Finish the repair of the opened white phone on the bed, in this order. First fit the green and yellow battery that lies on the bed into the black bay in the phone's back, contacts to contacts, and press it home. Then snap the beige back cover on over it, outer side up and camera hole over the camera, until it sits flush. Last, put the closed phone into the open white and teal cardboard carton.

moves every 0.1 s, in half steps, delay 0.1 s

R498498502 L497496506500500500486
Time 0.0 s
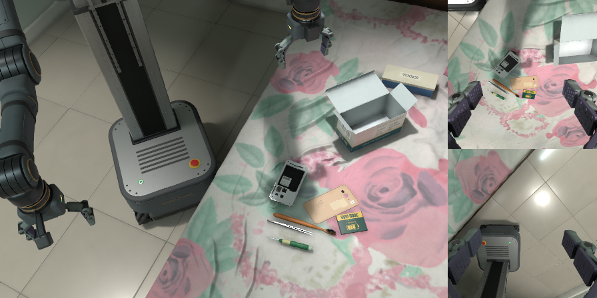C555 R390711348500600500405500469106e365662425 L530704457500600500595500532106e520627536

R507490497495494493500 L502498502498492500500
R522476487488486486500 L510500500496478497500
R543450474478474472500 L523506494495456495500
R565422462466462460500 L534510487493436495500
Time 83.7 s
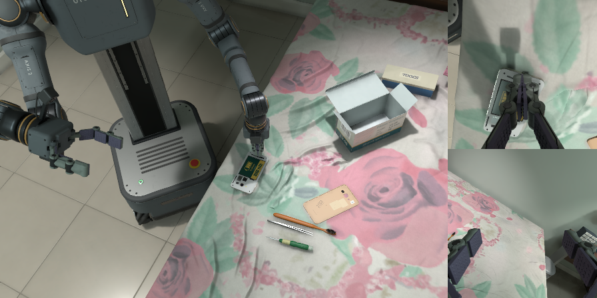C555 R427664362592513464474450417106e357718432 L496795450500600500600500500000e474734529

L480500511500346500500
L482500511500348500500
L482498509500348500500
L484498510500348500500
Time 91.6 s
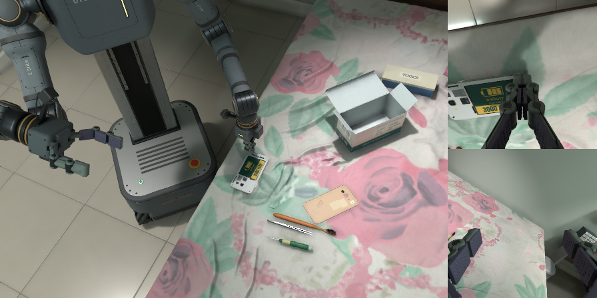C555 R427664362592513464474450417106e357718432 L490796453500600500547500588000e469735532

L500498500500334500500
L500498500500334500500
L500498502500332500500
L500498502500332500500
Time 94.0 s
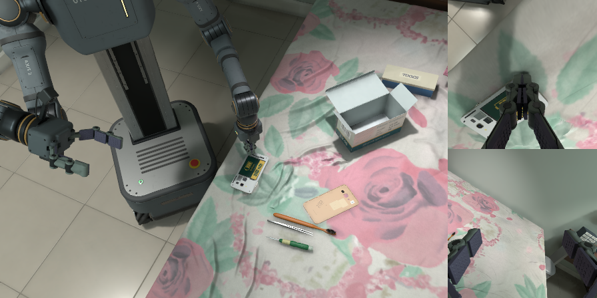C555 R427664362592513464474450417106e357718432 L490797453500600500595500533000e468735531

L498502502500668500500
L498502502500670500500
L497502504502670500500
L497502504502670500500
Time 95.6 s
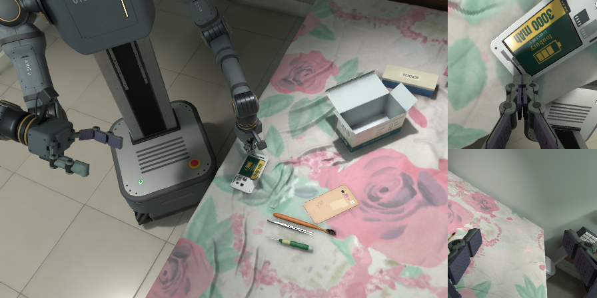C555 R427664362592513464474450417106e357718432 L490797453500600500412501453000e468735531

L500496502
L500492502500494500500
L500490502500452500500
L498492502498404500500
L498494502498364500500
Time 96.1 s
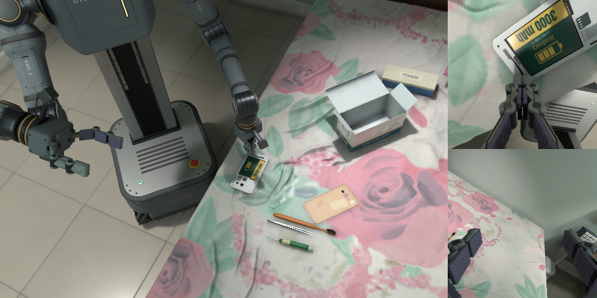C555 R427664362592513464474450417106e357718432 L490797453500600500414500448000e468735531

L498496502500344500500
L500498500500336500500
L500498500500334500500
L500498500500332500500
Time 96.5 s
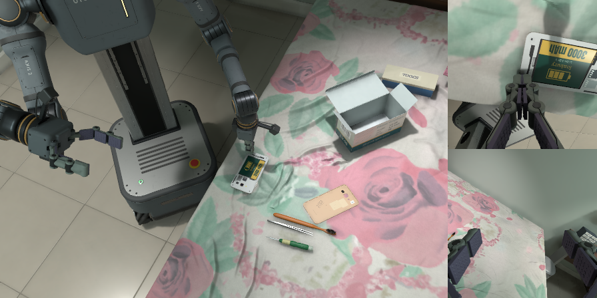C555 R427664362592513464474450417106e357718432 L490796453500600500485500401000e469735532

L500498502500332500500
L500498502500332500500
L500498502500334500500
L500498502500334498500
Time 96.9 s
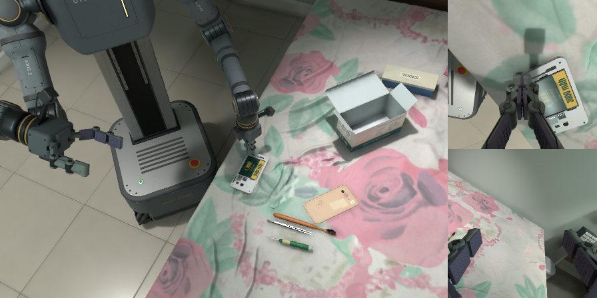C555 R427664362592513464474450417106e357718432 L490796453500600500559500419000e469735532

L500498502500332498500
L498498500500332500500
L498498500498332500500
L498498500498332500500
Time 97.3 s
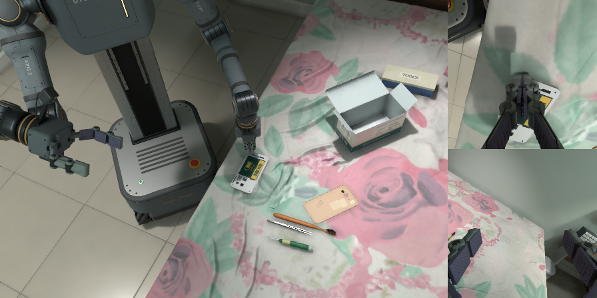C555 R427664362592513464474450417106e357718432 L490796453500600500600500507000e469735532

L500498502500332500500
L500498502500332500500
L500498502500334500500
L500498500500334500500
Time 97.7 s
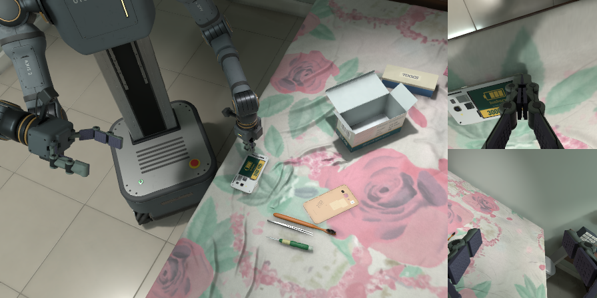C555 R427664362592513464474450417106e357718432 L490796453500600500557500582000e469735532

L500498500500334500500
L498498502500332500500
L498498502500332500500
L500498502500332500500
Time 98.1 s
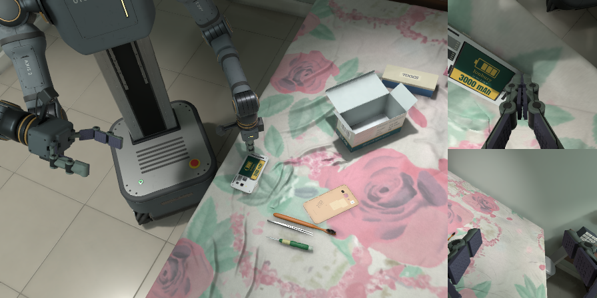C555 R427664362592513464474450417106e357718432 L490796453500600500482500598000e469735532

L500498502500332500500
L500498500500332498500
L500500500500342498500
L498504500500382498500
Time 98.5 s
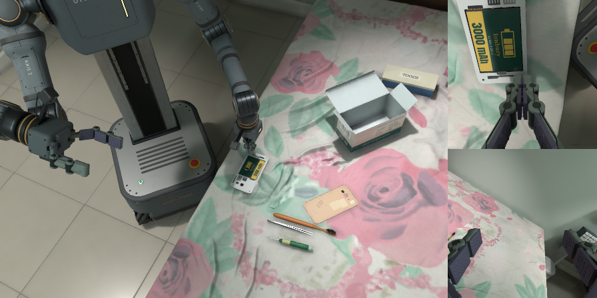C555 R427664362592513464474450417106e357718432 L490796453500600500407500537000e469735532

L498510502498440500500
L498510502498520500500
L500506502500588500500
L500502502500634500500
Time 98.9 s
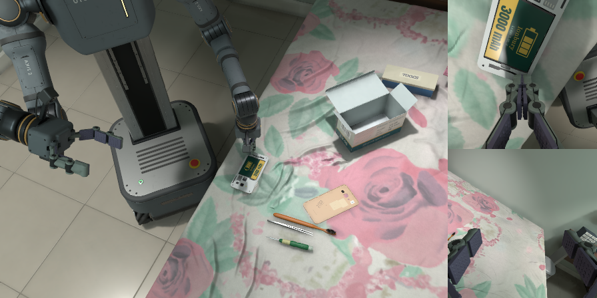C555 R427664362592513464474450417106e357718432 L490797453500600500400500510000e468735532

L500502502500656500500
L500502502500666500500
L498502502500668500500
L498502502502670500500
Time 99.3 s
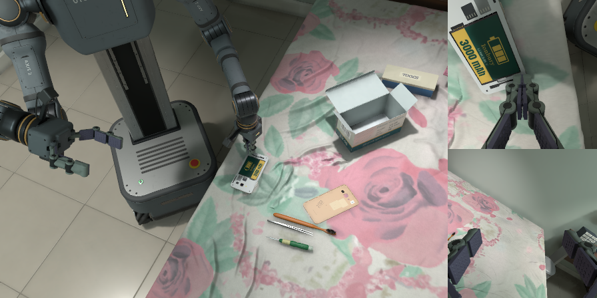C555 R427664362592513464474450417106e357718432 L490797453500600500438500578000e468735532

L498502502502670500500
L498502502502670500500
L497502504502670500500
L497502504500670500500
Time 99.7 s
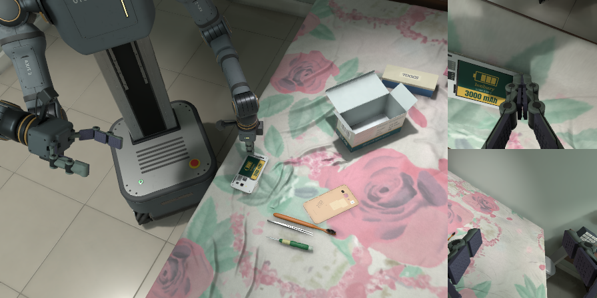C555 R427664362592513464474450417106e357718432 L490797453500600500522500597000e468735531

L499502504500670500500
L499502504502670500500
L499502504502670500500
L499502504502670500500
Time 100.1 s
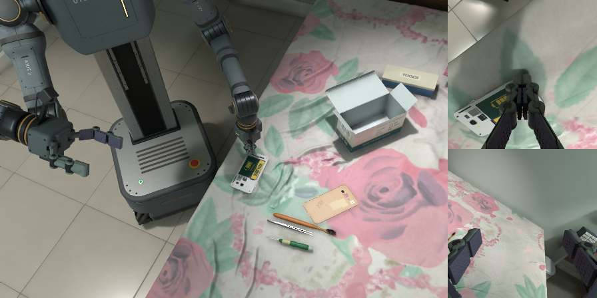C555 R427664362592513464474450417106e357718432 L490797453500600500590500543000e468735532

L498502502502668500500
L498502502502668500500
L497502504502670500500
L497502504500670500500
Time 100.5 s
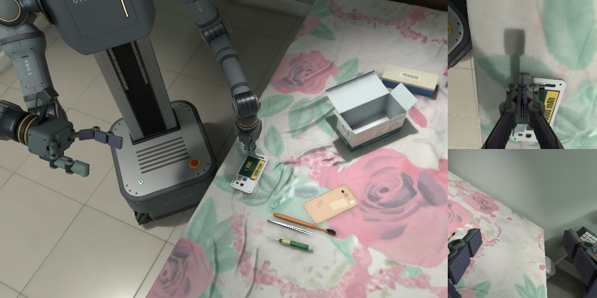C555 R427664362592513464474450417106e357718432 L490797453500600500590500457000e468735531

L499502504500670500500
L500502502500670500500
L500502502502670500500
L500502502502670500500
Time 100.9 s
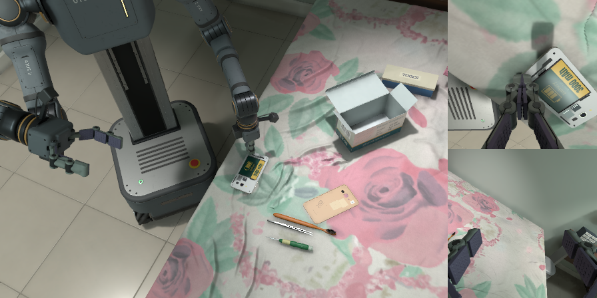C555 R427664362592513464474450417106e357718432 L490797453500600500522500402000e468735532

L498502502500670500500
L497502504500670500500
L497502504500662500500
L499502504500620500500
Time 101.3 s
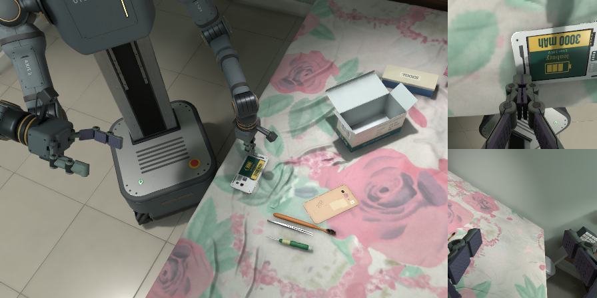C555 R427664362592513464474450417106e357718432 L490797453500600500438500422000e468735531

hold
hold
L499502504502512500500
hold
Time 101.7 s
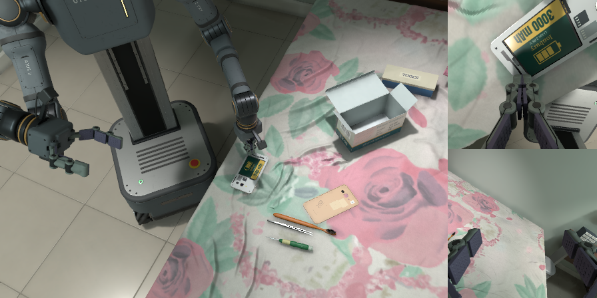C555 R427664362592513464474450417106e357718432 L490797453500600499412500452000e468735532

hold
hold
L497496504
L497492504500492500500
L500492502500452500500
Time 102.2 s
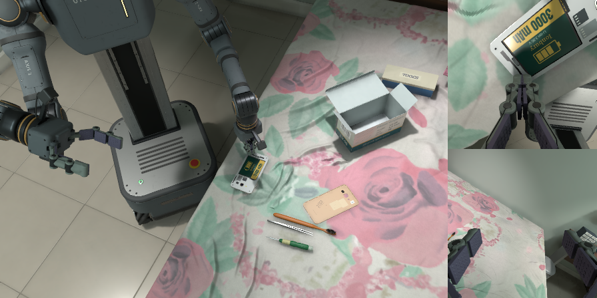C555 R427664362592513464474450417106e357718432 L490797453500600500411500453000e468735531

L500492500500402500500
L500494500500364500500
L500496500500344500500
L500498502500336500500
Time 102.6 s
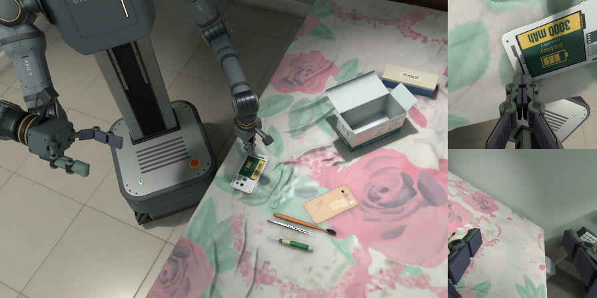C555 R427664362592513464474450417106e357718432 L490796453500600500428500430000e469735532

L500498502500334500500
L498498502500334500500
L498498502500334498500
L498498500500332498500
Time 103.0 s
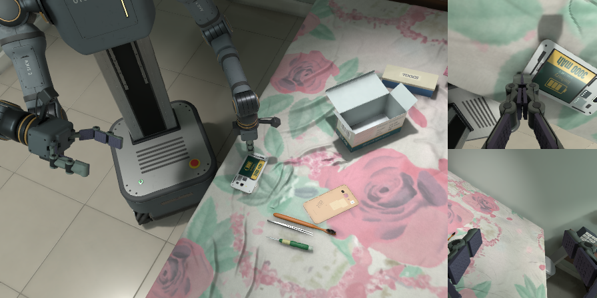C555 R427664362592513464474450417106e357718432 L490796453500600500518500402000e469735532

L500498500500332498500
L500498500498332500500
L500498502498332500500
L500498502498332500500
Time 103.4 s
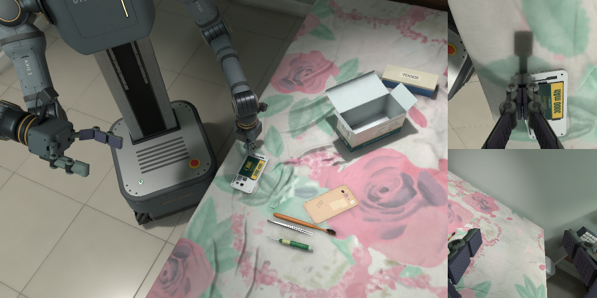C555 R427664362592513464474450417106e357718432 L490796453500600500588500453000e468735531

L500498502500332500500
L500498500500334500500
L500498500500334500500
L498498500500332500500
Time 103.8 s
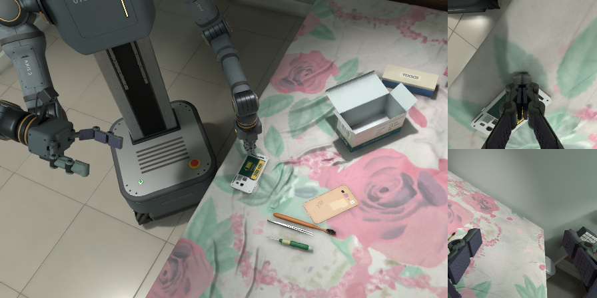C555 R427664362592513464474450417106e357718432 L490796453500600500592500540000e469735532

L498498502500332500500
L498498502500332500500
L500498502500332500500
L500498502500332500500
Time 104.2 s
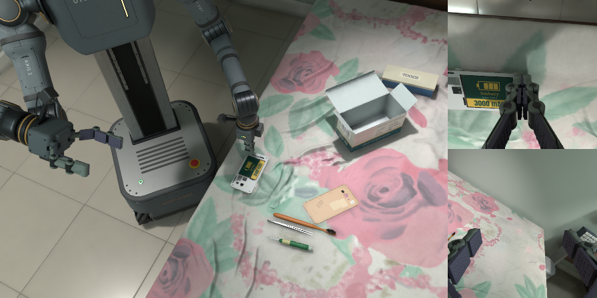C555 R427664362592513464474450417106e357718432 L490796453500600500526500596000e469735532

L500498502498334500500
L500498500498334498500
L500498500500334498500
L500498500500332500500
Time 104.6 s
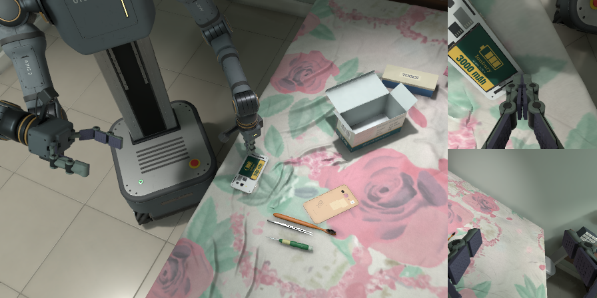C555 R427664362592513464474450417106e357718432 L490796453500600500441500581000e469735532

L498500502500340500500
L498504502500382500500
L498510502500438500500
L500510502500520500500
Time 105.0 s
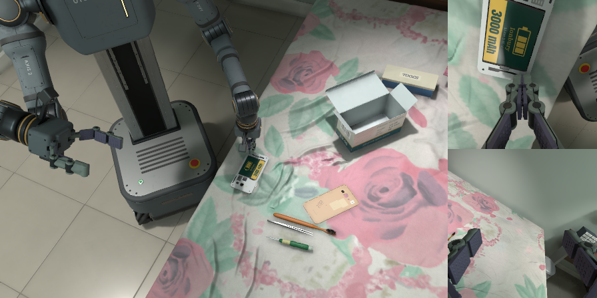C555 R427664362592513464474450417106e357718432 L490796453500600500401500510000e469735532

L500506500500588500500
L500504500500634500500
L500502500500658500500
L498502502500666500500
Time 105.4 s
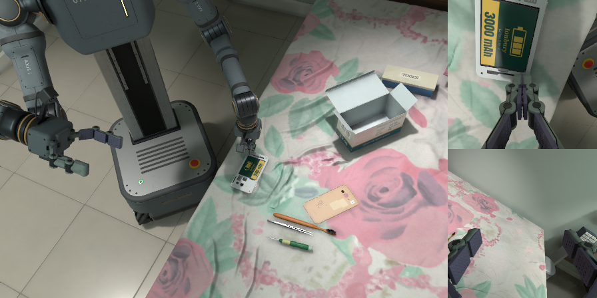C555 R427664362592513464474450417106e357718432 L490797453500600501406500535000e468735531

L498502502500668500500
L498502502500670502500
L498504502500670502500
L500504502502670502500
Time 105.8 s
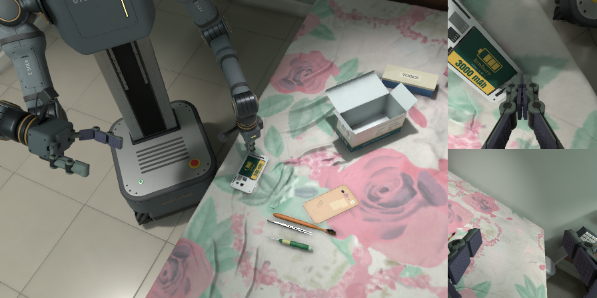C555 R427664362592513464474450417106e357718432 L490797453501600500467500594000e468735531

L498502502502670500500
L497502504502670500500
L497502504500670500500
L497502504500670500500
